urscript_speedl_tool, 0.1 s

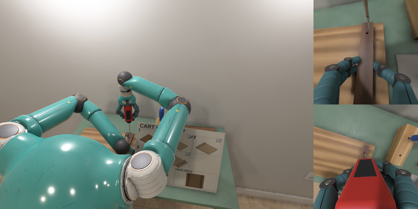R -132 669 791, 1 100 3, 98 -2 19, 35, tips 0 -26 145, 12 26 146, -12 27 146. L -150 847 705, -8 79 61, 97 20 -13, 28, tips 0 23 145, 12 -20 147, -12 -24 147. Base. Camera 886, 2 60 80, 100 -3 0

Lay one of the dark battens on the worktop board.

speedl(in_tool([0.000, 0.000, 0.000, 0.00, 0.00, 0.00]), a=5) # right
rq_move(214) # right
set_thumb([0.000, 0.000, 0.000]) # right
set_index([0.000, 0.000, 0.000]) # right
set_middle([0.000, 0.000, 0.000]) # right
speedl(in_tool([-0.004, -0.004, -0.015, 0.00, 0.00, 0.00]), a=5) # left
rq_move(229) # left
set_thumb([0.000, 0.000, 0.000]) # left
set_index([0.000, 0.000, 0.000]) # left
set_middle([0.000, 0.000, 0.000]) # left
set_base([0.000, 0.000, 0.00])
